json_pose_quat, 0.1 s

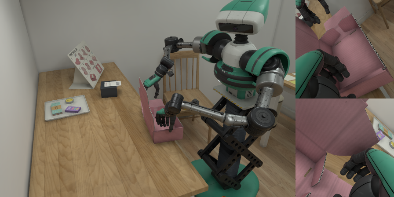R 469 -174 961, -1 -1 -100, 100 -6 -1, 38, tips 15 20 124, 21 73 125, 4 74 125, -13 74 122, -27 75 109. L 491 110 939, 1 -2 -100, 7 100 -2, 32, tips 15 -23 124, 21 -71 125, 4 -71 125, -13 -71 121, -27 -73 109. Base. Camera 907 962 1605, -30 -83 -47, -93 36 -2
{"right": {"position": [0.469, -0.174, 0.961], "rotation": [0.001, -0.729, -0.684, 0.007], "gripper": 0.038, "thumb": [0.015, 0.020, 0.124], "index": [0.021, 0.073, 0.125], "middle": [0.004, 0.074, 0.125], "ring": [-0.013, 0.074, 0.122], "little": [-0.027, 0.075, 0.109]}, "left": {"position": [0.491, 0.110, 0.939], "rotation": [0.004, 0.033, 0.999, -0.010], "gripper": 0.032, "thumb": [0.015, -0.023, 0.124], "index": [0.021, -0.071, 0.125], "middle": [0.004, -0.071, 0.125], "ring": [-0.013, -0.071, 0.121], "little": [-0.027, -0.073, 0.109]}, "base": [0.000, 0.000, 0.000]}

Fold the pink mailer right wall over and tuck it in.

{"right": {"position": [0.469, -0.174, 0.960], "little": [-0.027, 0.075, 0.110]}, "left": {"position": [0.492, 0.108, 0.914], "rotation": [0.005, 0.029, 1.000, 0.000], "thumb": [0.015, -0.024, 0.124]}}
